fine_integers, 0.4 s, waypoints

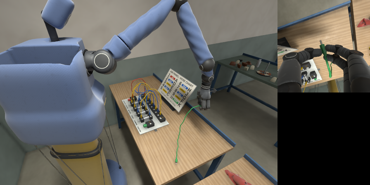R 90 -926 1129, -4 -6 -100, -100 1 4, 4, tips 0 -16 159, 15 12 161, -15 10 161. Base. Camera -715 -431 1847, 82 -1 -57, -3 -100 -2
9013,-92619,112900,21672,-21804,243,419,0,-1562,15944,1517,1229,16107,-1517,985,16053,0,0,0

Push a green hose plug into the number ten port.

11138,-82324,110804,21292,-24210,-2285,0,0,-1359,15849,1517,839,15999,-1517,871,15938,0,5,0
